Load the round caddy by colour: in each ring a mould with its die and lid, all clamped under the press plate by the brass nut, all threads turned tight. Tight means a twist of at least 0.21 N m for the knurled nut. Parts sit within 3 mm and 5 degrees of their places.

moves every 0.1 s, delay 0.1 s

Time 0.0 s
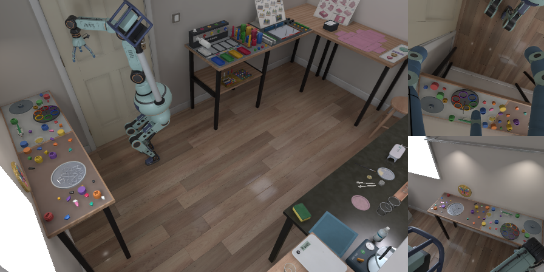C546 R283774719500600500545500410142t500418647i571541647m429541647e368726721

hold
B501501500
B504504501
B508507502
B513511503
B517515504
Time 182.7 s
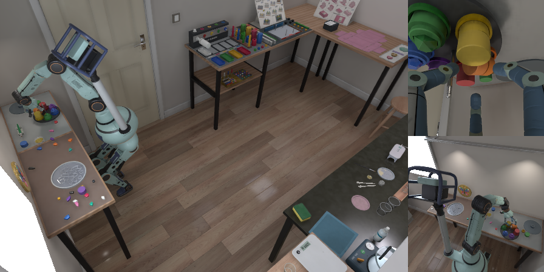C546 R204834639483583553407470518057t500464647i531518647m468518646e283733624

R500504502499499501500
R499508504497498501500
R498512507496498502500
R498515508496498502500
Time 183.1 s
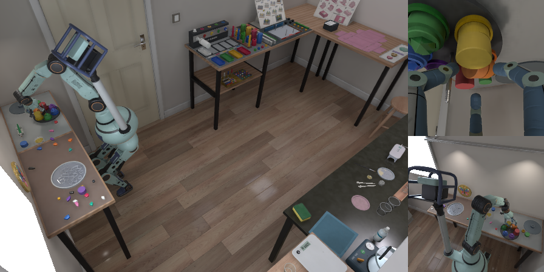C546 R204837640481584551407469518057t500464647i531518647m468518646e283733625

R498516508497499501500
R498515507
R498512505
R499508504
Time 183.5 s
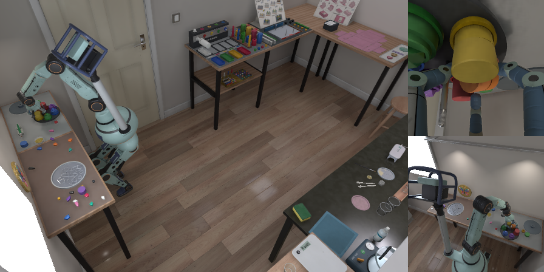C546 R203843643480586548407468518057t500464647i531518647m468518646e281734625

R500504502
hold
hold
Rt500505500i495497500m504498501
hold
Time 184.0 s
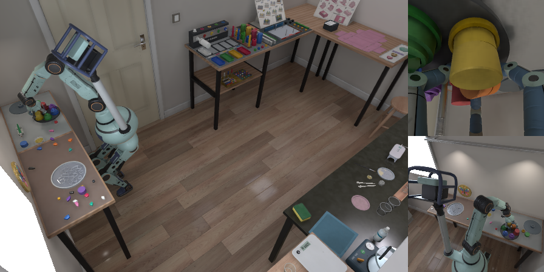C546 R203845644480586548407468518056t500464647i531518647m468518646e280734625

Rt500505500i495497500m504498500
Rt500501500i499499500m505497500
Rm502499500
Rt500504499i494496498m505497499
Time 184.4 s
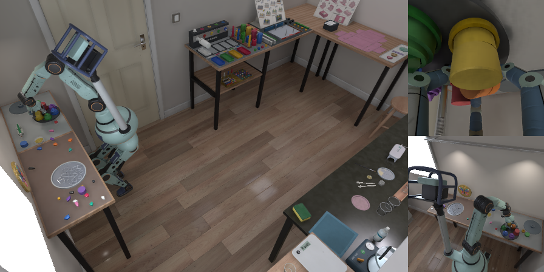C546 R203845644480586548407468518049t500467647i528516647m472516647e280734625

Rt500508498i489494496m508495497
Rt500510497i488493495m510494496
Rt500509497i489494496m510495496
hold
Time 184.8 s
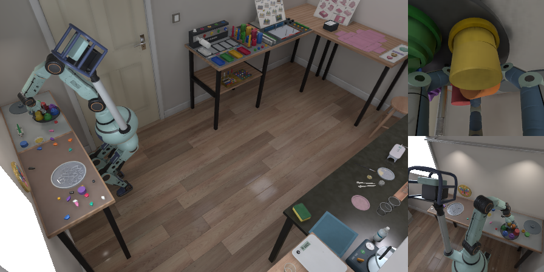C546 R203845644480586548407468518046t500469647i526515646m472515647e280734625

hold
hold
R499497501t500507498i489496497m510495497
R499495501
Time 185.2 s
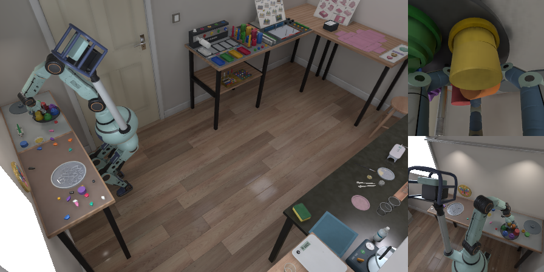C546 R203845644480586548407468518045t500470646i526514646m472515646e280734625

R499492502499500498500
R499491502497500496500
R498490502495500492500
R498490502494500489500i489496496m512496496
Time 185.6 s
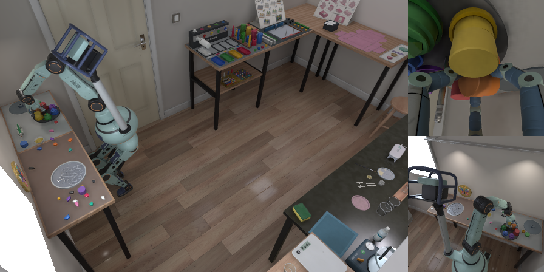C546 R202841645483588545406473518043t500472646i526514647m472515646e281734626

R497492501492500487500
R496493501490501485500i488497496
R495496501489501484500
R495497501489500484500t500504499
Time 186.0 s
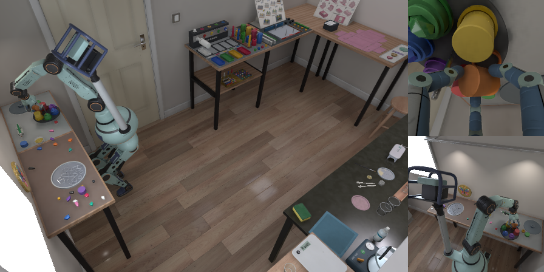C546 R201838645503594533402495521043t500472646i526514646m472515646e276735628

R496499502490500484500i489498497
R496500502490500484500m512497497
R495500502490500483500
R495501502490501483500i488497496m512497496
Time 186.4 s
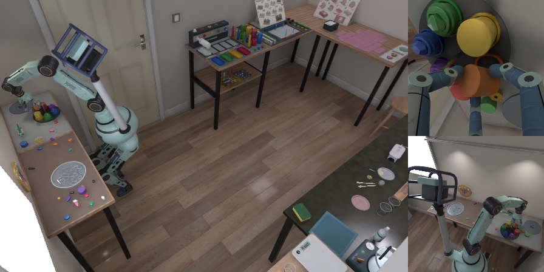C546 R200837645526595517405522520043t500473646i526515647m472515647e265742631

R496502502490501484500t500503499
R496503503490500484500i488498496
R497504502490500484500
R497504502490501484500
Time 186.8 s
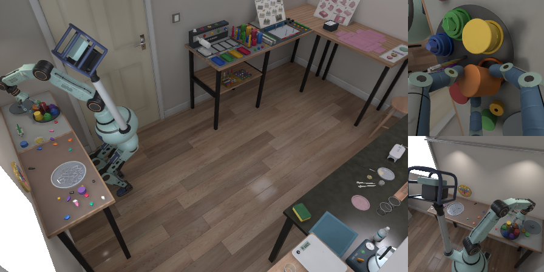C546 R199838645549587503413548515043t500473646i526515647m473515646e251752635

R498504501490501484500
R498504501490500484500t500502499m512497496
R499504501492500487500
R499503501494500491500
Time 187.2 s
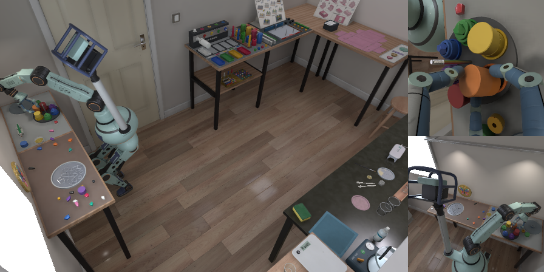C546 R198839645568573491427568506043t500473646i526515647m472515646e239766640

R500501501497500495500
hold
hold
R501502498
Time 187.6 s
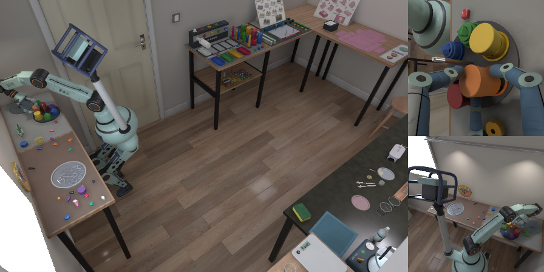C546 R198839646572568488432573504043t500473646i526515647m472516646e235772642

R501503497m512498496
R500503498
R500504499
R500505500t500501499
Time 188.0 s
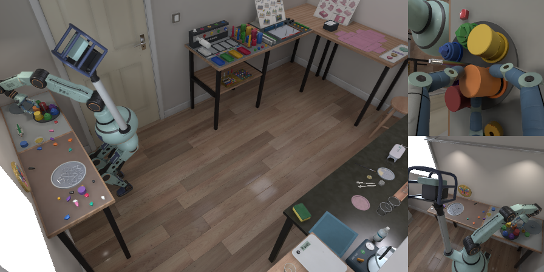C546 R198841645572568488432573504044t500473645i526515647m473516646e235772642

R500505500t500501500
R500503500m513497496
R500502500
hold
